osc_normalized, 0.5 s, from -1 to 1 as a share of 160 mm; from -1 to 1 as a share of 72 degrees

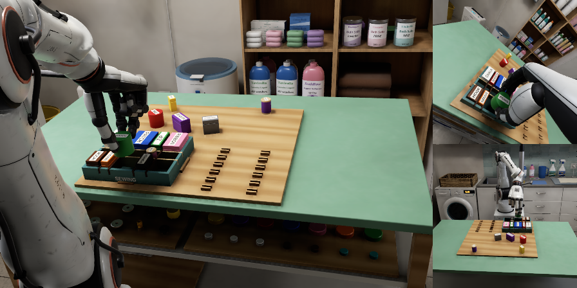R 472 123 115, 3 -4 -100, 100 -2 3, 41, tips 21 33 176, 34 95 178, 9 95 178, -14 61 79, -31 60 72. Base. Camera -332 -343 559, 84 26 -47, 25 -97 -8

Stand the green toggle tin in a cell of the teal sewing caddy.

[0.015, -0.002, -0.219, 0.040, 0.011, 0.013, 0.62, 0.000, 0.000, 0.000, 0.000, 0.000, 0.000, 0.000, 0.000, 0.000, 0.000, 0.000, 0.000, 0.000, 0.000, 0.000, 0.000, 0.000, 0.000]
